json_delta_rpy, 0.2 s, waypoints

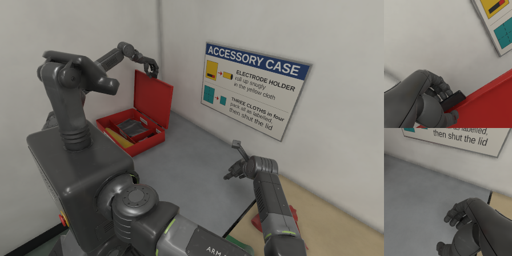R 428 -250 993, -18 52 -84, 98 12 -14, 40, tips 15 20 124, 21 74 126, 4 74 125, -13 75 122, -28 77 109. L 622 471 1181, 26 -2 -97, -97 4 -26, 29, tips 16 -26 124, 21 -69 125, 4 -70 125, -12 -70 122, -27 -72 109. Base. Camera -89 -469 1559, 64 53 -55, 67 -74 5

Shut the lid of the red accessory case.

{"right": {"position": {"x": -0.2, "y": 0.0, "z": 0.1}, "rotation": {"roll": 0.1, "pitch": 0.0, "yaw": 0.0}, "thumb": {"thumb_x": 0.1, "thumb_y": -0.2, "thumb_z": 0.0}, "index": {"index_x": 0.0, "index_y": -0.7, "index_z": 0.0}, "middle": {"middle_x": 0.0, "middle_y": -0.4, "middle_z": -0.1}, "ring": {"ring_x": 0.0, "ring_y": 0.2, "ring_z": 0.0}, "little": {"little_x": 0.2, "little_y": -0.4, "little_z": -0.1}}, "left": {"position": {"x": -1.0, "y": 1.0, "z": -4.7}, "grip": 0.26, "thumb": {"thumb_x": -0.1, "thumb_y": -5.4, "thumb_z": -1.4}, "index": {"index_x": -0.5, "index_y": 2.6, "index_z": -0.4}, "middle": {"middle_x": 0.0, "middle_y": 1.5, "middle_z": 0.0}, "ring": {"ring_x": -0.5, "ring_y": 1.0, "ring_z": 0.0}, "little": {"little_x": 0.0, "little_y": 2.3, "little_z": -0.1}}, "base": {"forward": 0.2, "left": 0.1, "turn_left": 0.0}}
